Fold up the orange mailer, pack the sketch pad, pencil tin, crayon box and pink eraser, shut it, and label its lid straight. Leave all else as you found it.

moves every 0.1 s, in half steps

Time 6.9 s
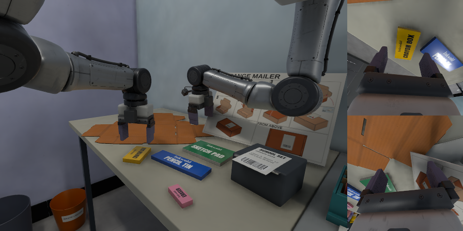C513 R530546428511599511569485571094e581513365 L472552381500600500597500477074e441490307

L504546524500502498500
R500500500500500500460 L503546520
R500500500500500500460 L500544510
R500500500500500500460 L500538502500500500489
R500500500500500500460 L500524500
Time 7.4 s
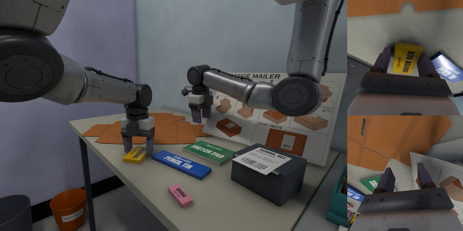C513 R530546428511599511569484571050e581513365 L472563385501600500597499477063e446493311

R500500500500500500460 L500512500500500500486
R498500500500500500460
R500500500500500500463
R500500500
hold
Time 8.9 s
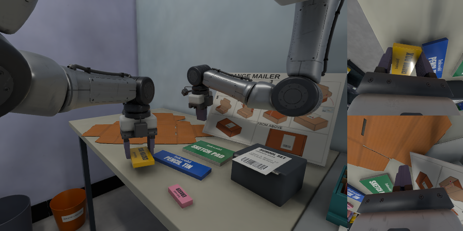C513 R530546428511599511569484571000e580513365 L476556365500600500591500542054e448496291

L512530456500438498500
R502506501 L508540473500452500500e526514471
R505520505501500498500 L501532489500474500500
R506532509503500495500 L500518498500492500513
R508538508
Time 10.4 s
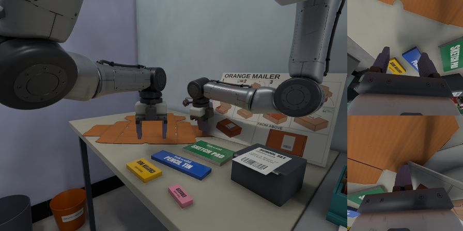C513 R532558431515598515568479570000e583514366 L483550388500600500600500503067e449496312

L520498590500564500500
L520498590500564500500
L520498588500564500500
L518502588502564500500
L516516579502562500500
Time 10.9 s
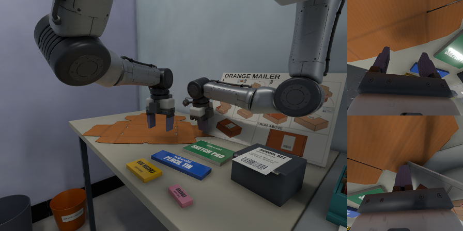C513 R532558431515598515568479570000e583514366 L488550411500600500586500448067e454489336

L512544557500552500500
L508556531500538500500
L504538509
hold
hold
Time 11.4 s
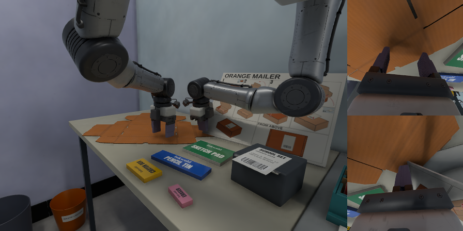C513 R532558431515598515568479570000e583514366 L490558417500600499572499431067e461488345

L500500500500500500500
hold
hold
hold
hold
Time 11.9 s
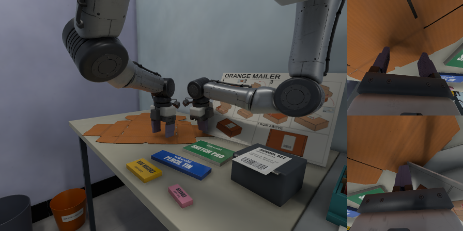C513 R532558431515598515568479570000e583514366 L490558417500600499572499430067e461488345

hold
hold
hold
hold
hold
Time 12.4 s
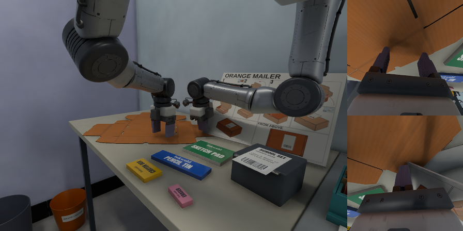C513 R532558431515598515568479570000e583514366 L490558417500600499572499430067e461488345

hold
hold
hold
hold
hold
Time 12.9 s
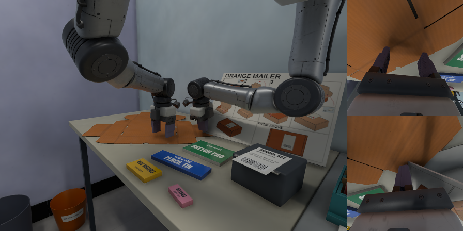C513 R532558431515598515568479570000e583514366 L490558417500600499572499430067e461488345

hold
hold
hold
hold
hold
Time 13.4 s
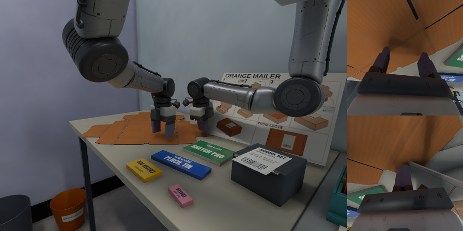C513 R532558431515598515568479570000e583514366 L490558417500600499572499430067e461488345

hold
hold
hold
hold
hold
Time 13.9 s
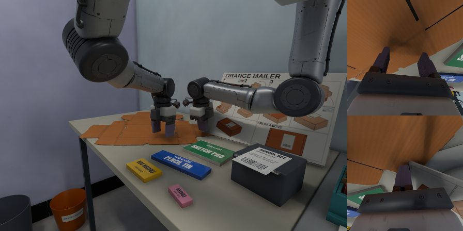C513 R532558431515598515568479570000e583514366 L490558417500600499572499430067e461488345

hold
hold
hold
hold
hold
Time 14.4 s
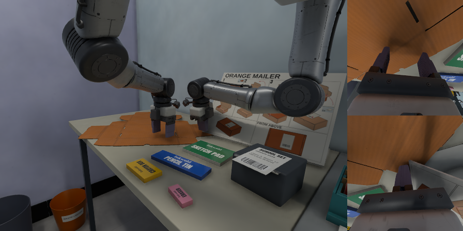C513 R532558431515598515568479570000e583514366 L490558417500600499572499430067e461488345

hold
hold
hold
hold
hold
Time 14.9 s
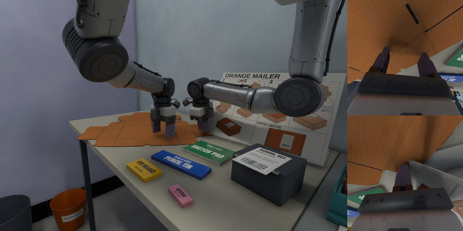C513 R532558431515598515568479570000e583514366 L490558417500600499572499430067e461488345

hold
hold
hold
hold
hold
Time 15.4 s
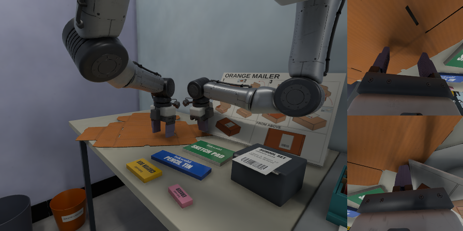C513 R532558431515598515568479570000e583514366 L490558417500600499572499430067e461488345

hold
hold
hold
hold
hold
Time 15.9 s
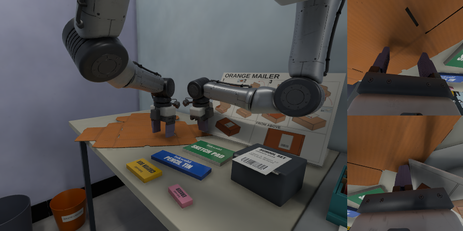C513 R532558431515598515568479570000e583514366 L490558417500600499572499430067e461488345

hold
hold
hold
hold
hold
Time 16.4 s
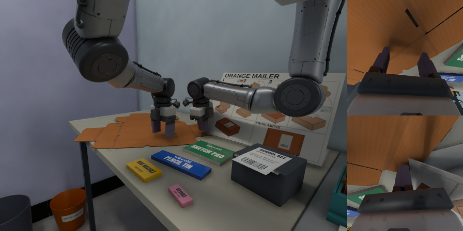C513 R532558431515598515568479570000e583514366 L490558417500600499572499430067e461488345

hold
hold
hold
hold
hold
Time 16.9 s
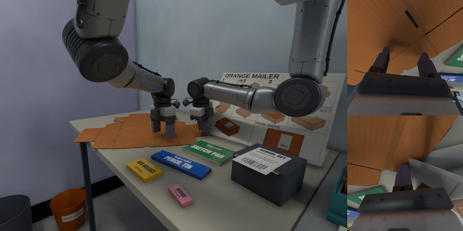C513 R532558431515598515568479570000e583514366 L490558417500600499572499430067e461488345

hold
hold
hold
hold
hold
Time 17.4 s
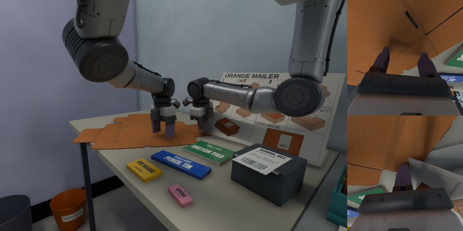C513 R532558431515598515568479570000e583514366 L490558417500600499572499430067e461488345

hold
hold
hold
hold
hold
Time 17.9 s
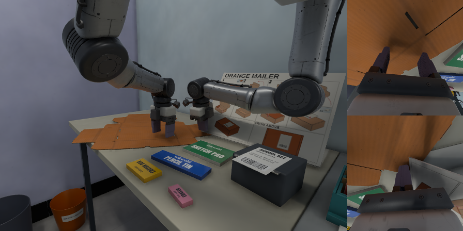C513 R532558431515598515568479570000e583514366 L490558417500600499572499430067e461488345

hold
hold
hold
hold
hold
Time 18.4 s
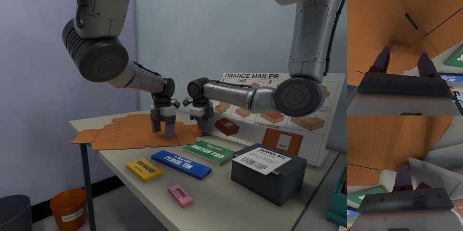C513 R532558431515598515568479570000e583514366 L490558417500600499572499430067e461488345

hold
hold
hold
hold
R505504511500506500500 L503518495e504500501
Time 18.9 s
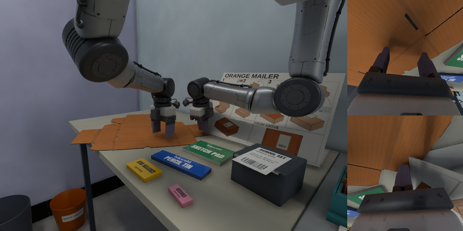C513 R532558431515598515568479570000e583514366 L490558417500600499572499430067e461488345

R508508523500510500500 L508534492e511506501
R510508522 L507536494
R507506513 L504526499
L500522498
L499524496
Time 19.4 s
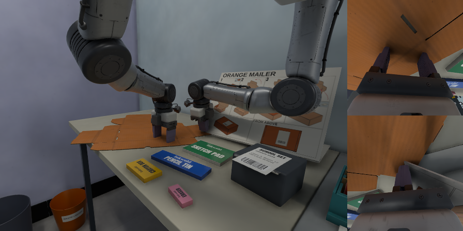C513 R534559435516598514571479567000e582514368 L491563416500600500572500431067e463489345

R504500501 L492524492
L482524486
L472524480
L461524475
L453526470
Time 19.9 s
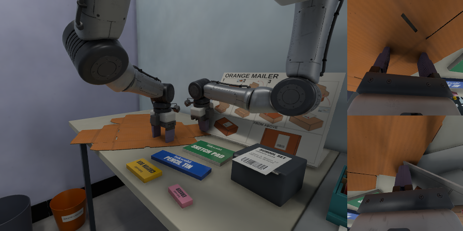C513 R534559435515598514571479567000e582514368 L489563416501600502571501430066e461489343

L449526468
L448526466
L448526466
L448526464
L448526464
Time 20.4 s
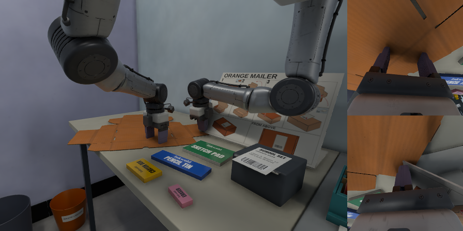C513 R532559435514598514571480567000e582514368 L483563413501600502570501429066e457488340

L448526464
L450526465
L459526467
hold
L475526475
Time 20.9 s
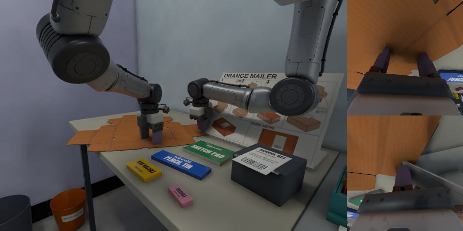C513 R532558435514598514571480567000e582514368 L478563411501600502571501429066e454488337

hold
hold
hold
hold
hold
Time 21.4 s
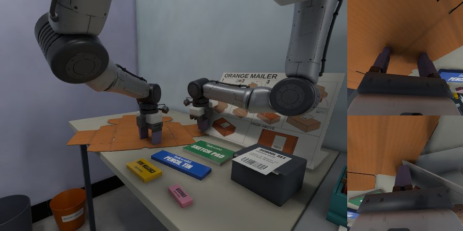C513 R532558435514598514572480567000e582514368 L478563411501600502571500430067e453488337

hold
hold
hold
hold
hold
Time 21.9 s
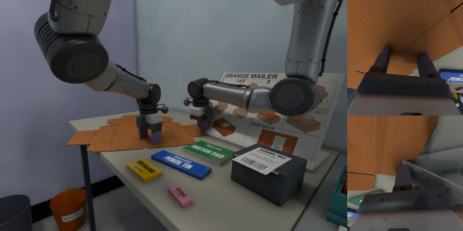C513 R533558435515598514572480567000e582514368 L477563411501600502572500430067e453488337

hold
R512506499500494498500 L483530480
R512506499500490498500 L480536476
R512508499501490498500 L477536475
L472536472
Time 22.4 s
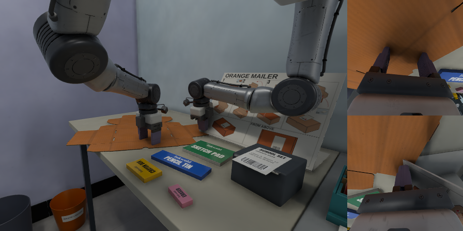C513 R533558435514598515568480570000e583514368 L477563411501600502572501430067e453488336

L469536468
L466536465
L464536464
L462536462
L461536460
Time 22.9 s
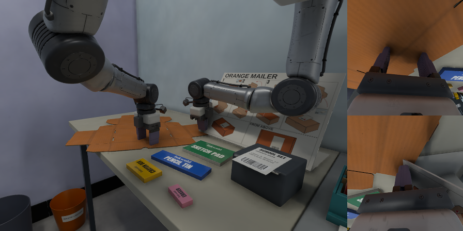C513 R532558435513598515568480571000e583514368 L475563410502600502571500430066e452488335

L461536460
L461536460
L461536460
R516506498 L461536460
L461536460
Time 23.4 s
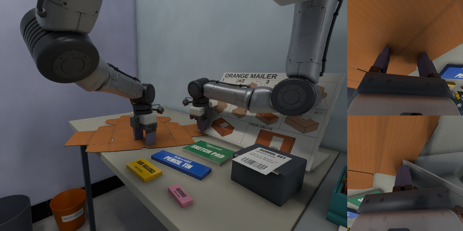C513 R532558435513598515568481571000e583514368 L473563408502600502571500429067e450488333

L463536460
L463536460
L463536460
L465536459
L466536461
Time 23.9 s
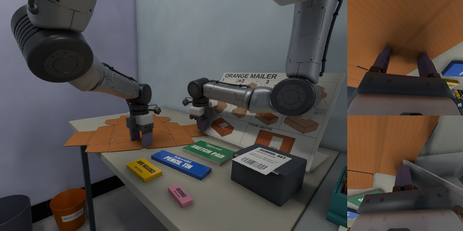C513 R532558435513598515568481571000e583514368 L470563406502600502571500429067e448487331

L466536461
L466536461
L466536461
hold
hold
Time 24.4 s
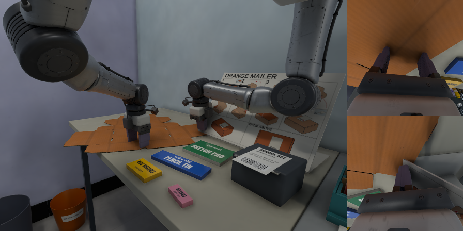C513 R532558435513598515568481571000e583514368 L467563404502600502571500429067e447487329

hold
hold
hold
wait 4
R519508501501500496500
hold
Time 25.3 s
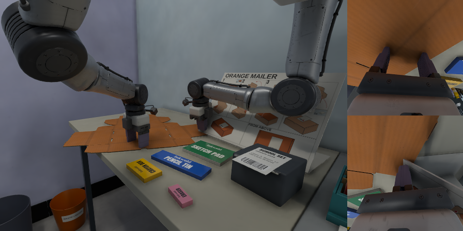C513 R532558435513598514568481571000e583514368 L467563404502600502572500430067e447487329

hold
hold
hold
hold
hold
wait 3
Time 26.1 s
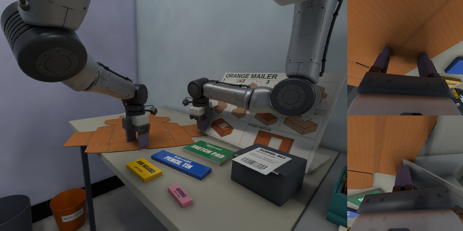C513 R532558435513598514568481571000e583514369 L467563404502600502572500431067e446487329

hold
hold
hold
hold
hold
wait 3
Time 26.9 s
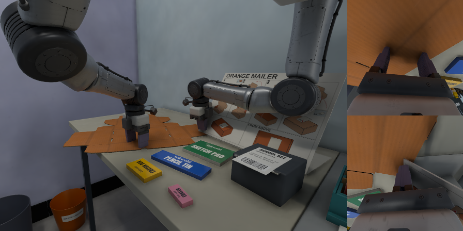C513 R532558435513598514568481571000e583514369 L467563404502600501572500431066e446487329

hold
hold
hold
hold
hold
hold
